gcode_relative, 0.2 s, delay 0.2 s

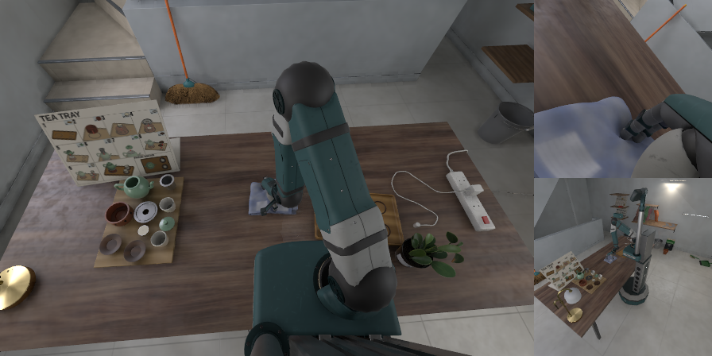R 396 163 24, -1 -1 -100, 91 41 -2, 93, tips 17 -7 123, 20 96 126, 3 106 126. Base. Head 0 60. Camera 6 172 848, 50 0 -87, 0 -100 0

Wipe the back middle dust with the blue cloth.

G91 G1 X-1.2 Y47.3 Z-0.9 A0.1 B0.0 C5.6 S91.1
M100 (middle) 0.7 -0.9 -1.0
